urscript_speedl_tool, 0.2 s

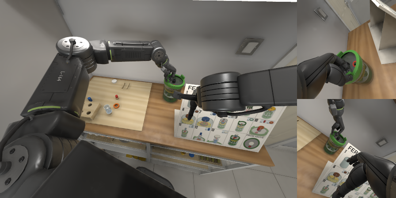R 169 317 228, 0 100 0, 41 0 91, 81, tips 13 -10 103, 18 89 104, 3 90 105, -11 90 102, -24 88 86. L 115 375 471, -7 100 2, -92 -6 -39, 3, tips 14 -30 104, 21 -45 105, 6 -45 105, -8 -36 47, -19 -35 43. Base. Head 24 49. Camera 1423, 0 76 65, 100 0 0

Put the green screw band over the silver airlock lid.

speedl(in_tool([0.000, 0.000, 0.000, 0.00, 0.00, 0.00]), a=5) # right
rq_move(0) # right
set_thumb([0.000, 0.000, 0.000]) # right
set_index([0.000, 0.000, 0.000]) # right
set_middle([0.000, 0.000, 0.000]) # right
set_ring([0.000, 0.000, 0.000]) # right
set_little([0.000, 0.000, 0.000]) # right
speedl(in_tool([0.001, 0.008, 0.026, 0.23, 0.02, -0.01]), a=5) # left
rq_move(253) # left
set_thumb([0.000, 0.000, 0.000]) # left
set_index([0.000, 0.000, 0.000]) # left
set_middle([0.000, 0.000, 0.000]) # left
set_ring([0.000, 0.000, 0.000]) # left
set_little([0.000, 0.000, 0.000]) # left
set_base([0.000, 0.000, 0.00])
set_head([0.00, 0.00])
